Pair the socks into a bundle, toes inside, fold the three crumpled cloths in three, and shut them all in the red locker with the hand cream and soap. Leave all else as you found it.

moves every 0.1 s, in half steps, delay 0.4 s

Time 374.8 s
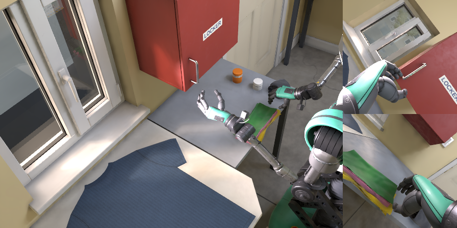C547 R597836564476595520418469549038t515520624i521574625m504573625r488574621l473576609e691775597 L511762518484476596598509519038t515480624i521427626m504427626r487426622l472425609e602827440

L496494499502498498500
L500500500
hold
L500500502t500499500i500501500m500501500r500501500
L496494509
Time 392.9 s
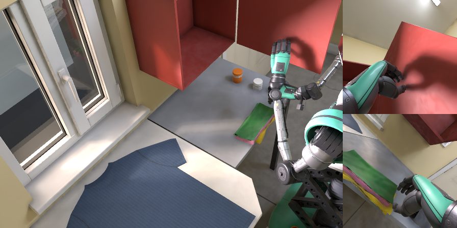C547 R597836564476595520418469549038t515520624i521574625m504573625r488574621l473576609e691775597 L598747568526491596502600508014t515468624i521439625m504439625r488438621l473436609e591824456

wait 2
L501500506500498500500
L500500512
L500498518500498500500
L502500521500496500500
L502500519500496500500
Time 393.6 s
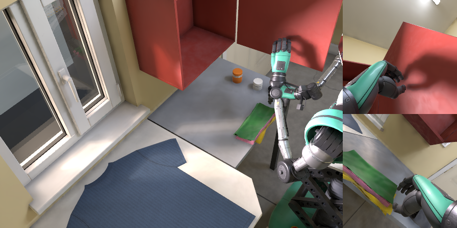C547 R597836564476595520418469549038t515520624i521574625m504573625r488574621l473576609e691775597 L598748570525491596502600508014t515468624i521439625m504439625r488438621l473436609e591823458

L501500515
L500498508500498500500
hold
hold
hold
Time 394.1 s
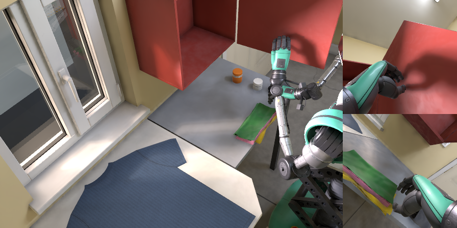C547 R597836564476595520418469549038t515520624i521574625m504573625r488574621l473576609e691775597 L599748574522491597502600508014t515468624i521439625m504439625r488438621l473436609e593823462

L501500504
L502500513500498500500
L500500518500496500500
L500500520500496500500e503496515
L501498516500496500500e498494512
L502500513e498496508
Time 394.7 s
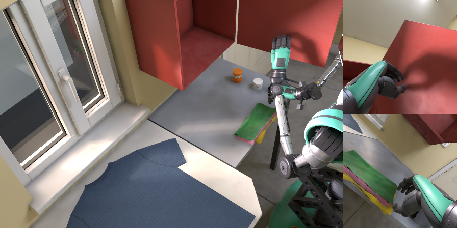C547 R597836564476595520418469549038t515520624i521574625m504573625r488574621l473576609e691775597 L599747576521491597502600508014t515468624i521439625m504439625r488438621l473436609e594823463

L501500506
hold
hold
L499498504500498500500
L500498510500496500500
